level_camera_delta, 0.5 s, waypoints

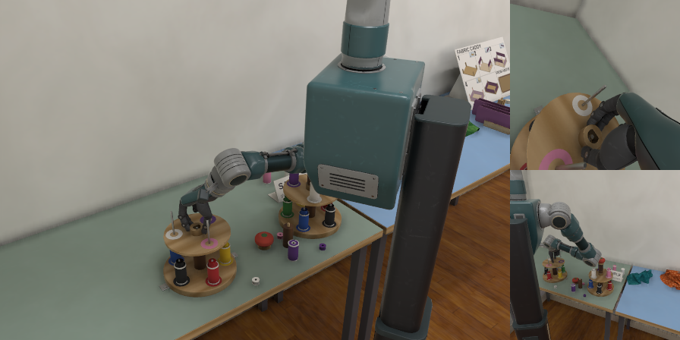R -156 735 992, 0 100 0, -89 0 45, 28, tips 15 25 124, 24 68 125, 6 68 125, -10 42 56, -22 42 51. Base. Camera 885, 0 50 87, 100 1 0

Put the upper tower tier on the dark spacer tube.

R499516500500500500485t503529491i498485496m499486495r499499501l501499501 B500500500
